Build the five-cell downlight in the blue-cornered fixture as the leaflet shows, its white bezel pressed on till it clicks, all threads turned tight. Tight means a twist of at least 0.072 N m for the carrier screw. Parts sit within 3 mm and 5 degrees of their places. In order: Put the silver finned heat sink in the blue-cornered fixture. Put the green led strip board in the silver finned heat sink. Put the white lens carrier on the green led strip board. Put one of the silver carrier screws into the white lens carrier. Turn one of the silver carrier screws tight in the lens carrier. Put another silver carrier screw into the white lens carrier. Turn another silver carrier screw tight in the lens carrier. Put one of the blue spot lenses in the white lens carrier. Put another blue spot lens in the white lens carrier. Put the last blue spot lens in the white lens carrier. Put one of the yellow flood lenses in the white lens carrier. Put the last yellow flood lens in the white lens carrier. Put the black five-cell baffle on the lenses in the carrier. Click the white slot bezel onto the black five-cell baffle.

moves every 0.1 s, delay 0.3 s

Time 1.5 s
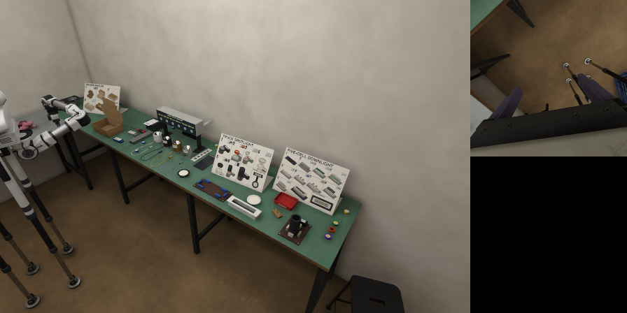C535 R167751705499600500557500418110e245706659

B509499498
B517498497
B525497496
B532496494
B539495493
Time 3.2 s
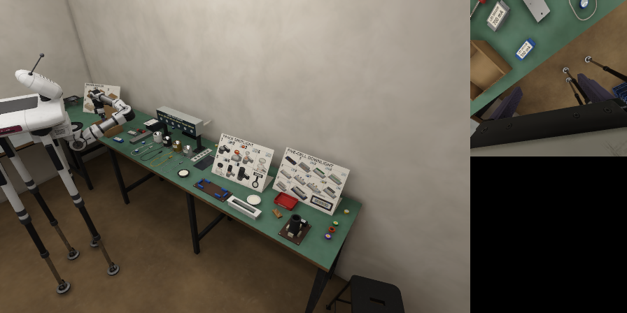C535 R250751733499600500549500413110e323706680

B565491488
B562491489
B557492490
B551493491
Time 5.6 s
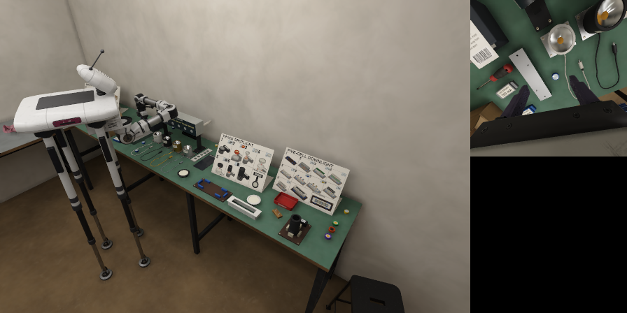C535 R308775760500600500566500425074e382718707

R483525509501492500500
R488517506500495500500
R492511504500496500500
R497505502
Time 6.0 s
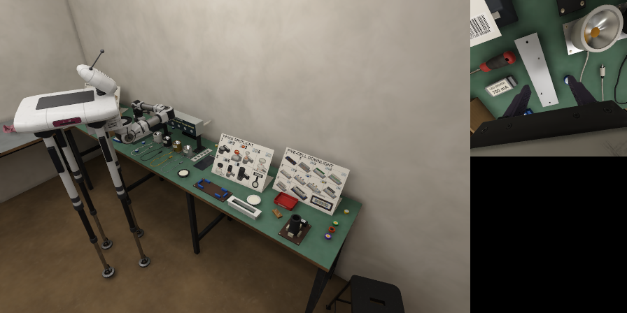C535 R299789765500600500578500437074e375725715

hold
hold
R500500500
hold
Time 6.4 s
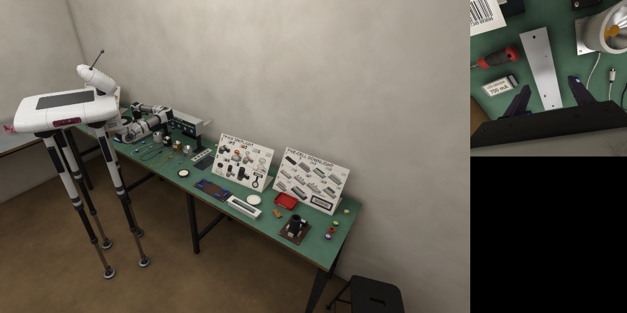C535 R297792766500600500580500440074e373727717

hold
R496512501
R492524501
R493526501
R497522501
R499519501
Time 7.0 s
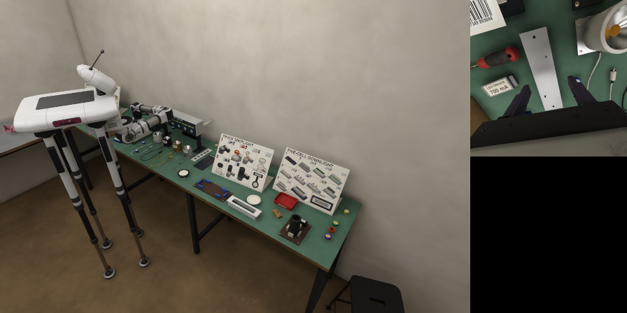C535 R295796766500600500580500440074e371729718

R500518500
R500514500
R500510500
R500505500
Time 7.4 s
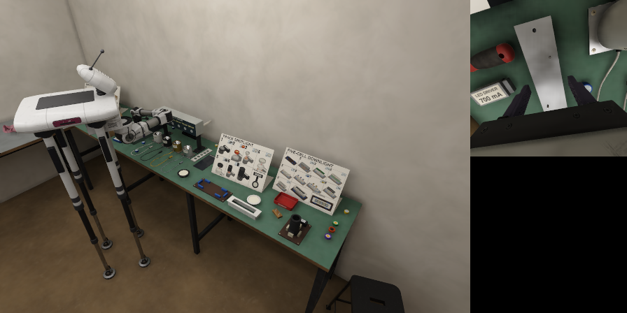C535 R294805766500600500580500440074e370734719

hold
R500500500
R500500500500500500460
R500500500500500500460
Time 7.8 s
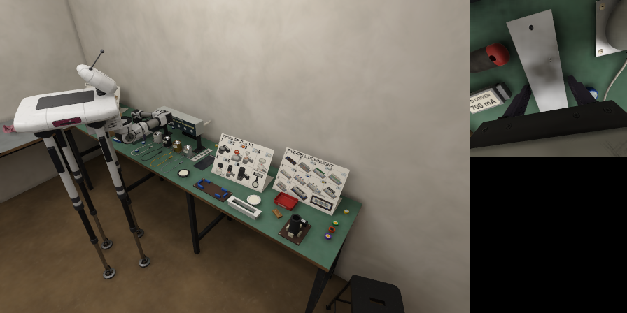C535 R294809766500600500580500440074e370735719

R500500500500500500460
hold
R500500500500500500460
R500500500500500500490
R500500500500500500490
R500500500500500500490
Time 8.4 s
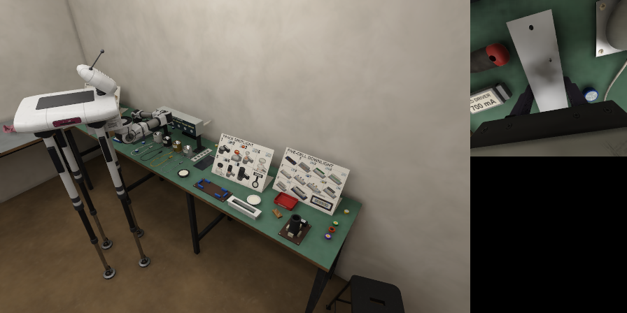C535 R294809766500600500580500440056e370735719

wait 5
R500494500
R500488499
R503480495501501500500
R507474489501502500500
R511470483500504500500
R514469478500505499500e519487484
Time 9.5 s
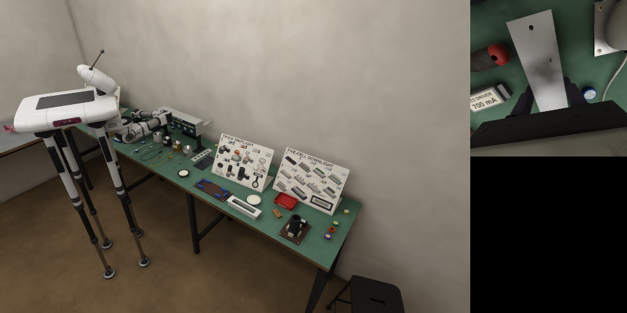C535 R294806766500600500580500440056e371733718

R515469476500505499500e518486483
R515471476499505499500
R515473476499506499500
R517472475500506499500
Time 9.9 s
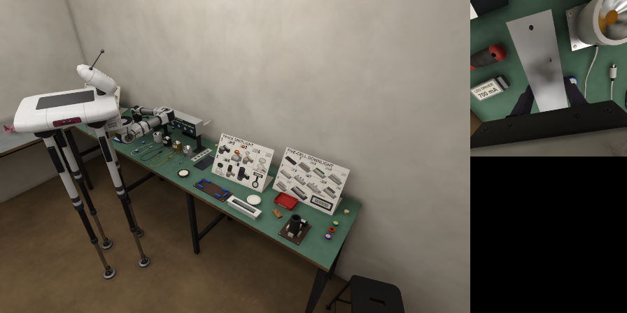C535 R299794758501600501576500435056e379727712

R522472471500507500500
R527473466499508500500
R533479464499509500500
R537487463499510500500
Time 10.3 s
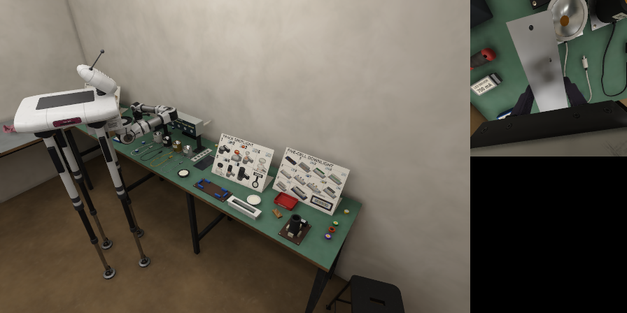C535 R307783747502600501570499429056e387720702

R541496464498510501500
R543504466498510501500
R543509467498511501500
R543510467498511501500
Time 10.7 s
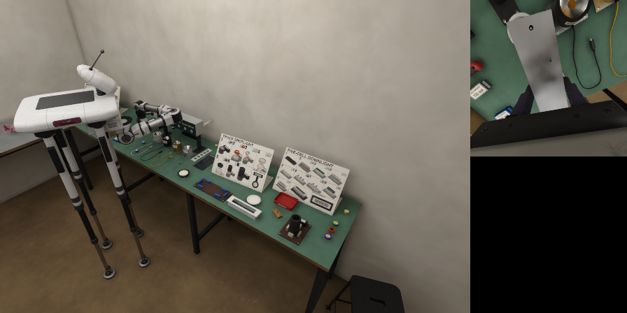C535 R321775732501600500560499420056e399717681

R543508467498510502500e512514431
R543505466499510502500
R542502464499511501500
R541499463499511500500
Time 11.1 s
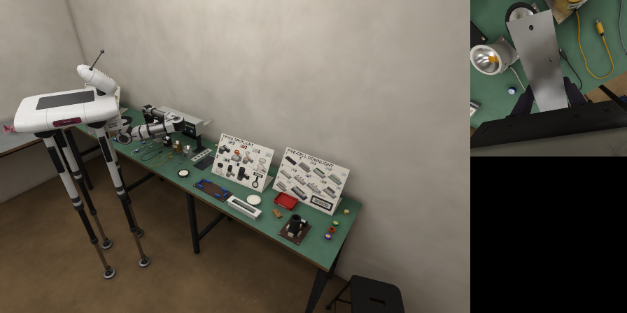C535 R340780718499600497546498411056e406722652

R539497462499510501500
R539496462499510501500
R538497461499511500500
R537497459500511499500
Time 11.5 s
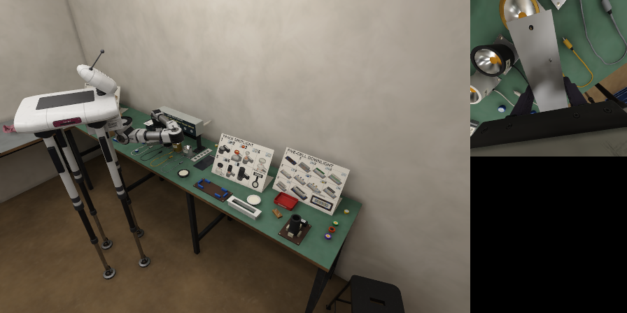C535 R358781702497600496532498405056e403725621

R535499458500511499500
R534500457500511499500
R533501456500511499500
R532502456501510499500
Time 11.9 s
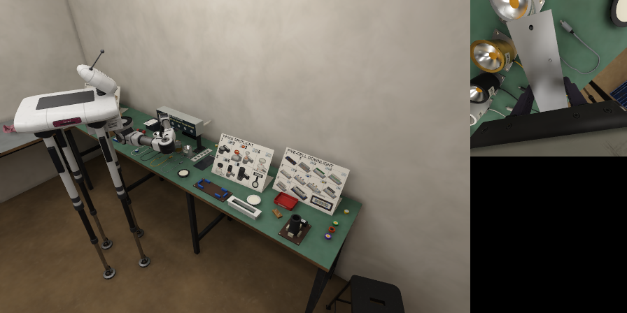C535 R374780685496600497517498401056e390727594

R533503456501510499500
R533503456500511499500e464508470
R533502456500511499500
R533502457500511499500
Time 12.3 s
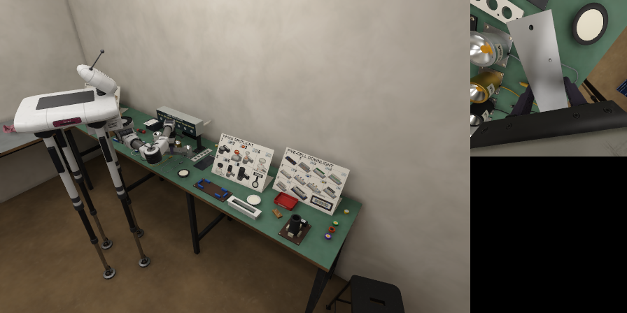C535 R389782666496600499501499400056e373729576

R534502457500511499500
R534502457500510499500
R534501457499510499500
R534500457499511499500
